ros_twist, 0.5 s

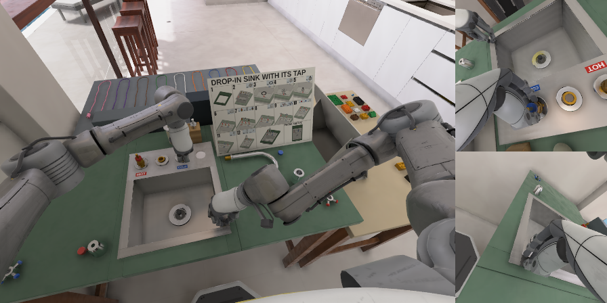R 366 -57 870, 0 0 -100, 21 98 0, 4, tips 17 41 134, 26 61 136, 7 61 135, -11 44 71. L 659 62 893, 41 11 -91, 87 24 42, 21, tips 16 -32 134, 26 -69 135, 6 -70 136, -11 -44 63. Base. Head -12 50. Camera 131 -17 1496, 63 -13 -77, -21 -98 0

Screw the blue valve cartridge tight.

right_twist: {linear: {x: 0.000, y: 0.000, z: 0.000}, angular: {x: 0.00, y: 0.00, z: 0.00}}
right_gripper: {position: 0.008}
right_thumb: {thumb_x: -0.002, thumb_y: -0.002, thumb_z: 0.000}
right_index: {index_x: 0.000, index_y: 0.000, index_z: 0.000}
right_middle: {middle_x: 0.000, middle_y: 0.000, middle_z: 0.000}
right_ring: {ring_x: 0.000, ring_y: 0.000, ring_z: 0.000}
left_twist: {linear: {x: 0.003, y: 0.003, z: -0.001}, angular: {x: -0.02, y: 0.00, z: -1.57}}
left_gripper: {position: 0.006}
left_thumb: {thumb_x: 0.000, thumb_y: -0.001, thumb_z: 0.000}
left_index: {index_x: 0.000, index_y: 0.000, index_z: 0.000}
left_middle: {middle_x: 0.000, middle_y: 0.001, middle_z: -0.002}
left_ring: {ring_x: 0.000, ring_y: -0.004, ring_z: -0.002}
cmd_vel: {linear: {x: 0.000, y: 0.000}, angular: {z: 0.000}}
head: {pan: 0.00, tilt: 0.00}
